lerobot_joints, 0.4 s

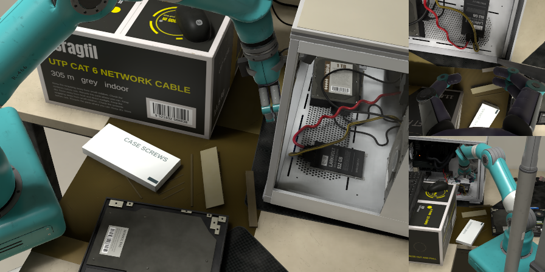R joints 6 43 72 -31 59 109, 589 -102 159, 23 -22 -95, -55 -83 6, 47, tips 0 -31 108, 10 31 109, -10 31 109. Torso joints 451. Camera 108 -675 846, 34 60 -72, 88 -48 2
{"j1.pos": 6.2, "j2.pos": 43.5, "j3.pos": 72.0, "j4.pos": -30.6, "j5.pos": 58.8, "j6.pos": 109.2, "grip.pos": 45, "thumb_x.pos": 0.0, "thumb_y.pos": -31.0, "thumb_z.pos": 108.2, "index_x.pos": 9.7, "index_y.pos": 30.6, "index_z.pos": 108.9, "middle_x.pos": -9.7, "middle_y.pos": 30.6, "middle_z.pos": 108.9, "t1.pos": 451.4}

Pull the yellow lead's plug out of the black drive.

{"j1.pos": 6.8, "j2.pos": 56.3, "j3.pos": 60.5, "j4.pos": -37.2, "j5.pos": 53.8, "j6.pos": 117.4, "grip.pos": 45, "thumb_x.pos": 0.0, "thumb_y.pos": -31.0, "thumb_z.pos": 107.8, "index_x.pos": 9.7, "index_y.pos": 31.2, "index_z.pos": 109.2, "middle_x.pos": -9.7, "middle_y.pos": 31.2, "middle_z.pos": 109.2, "t1.pos": 451.4}
